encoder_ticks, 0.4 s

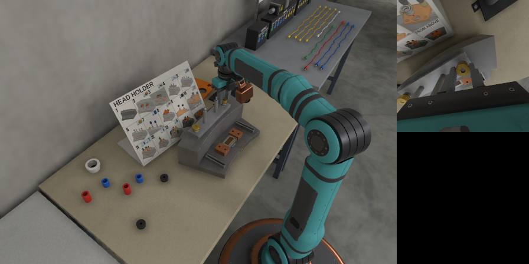R joints -4 0 101 0 78 168, 654 44 163, 0 0 -100, 27 -96 0, 30. Base. Camera -211 488 949, 65 -24 -72, -35 -94 1
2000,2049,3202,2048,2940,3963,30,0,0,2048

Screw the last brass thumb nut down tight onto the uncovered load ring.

1999,2047,3205,2046,2935,3964,41,0,0,2048
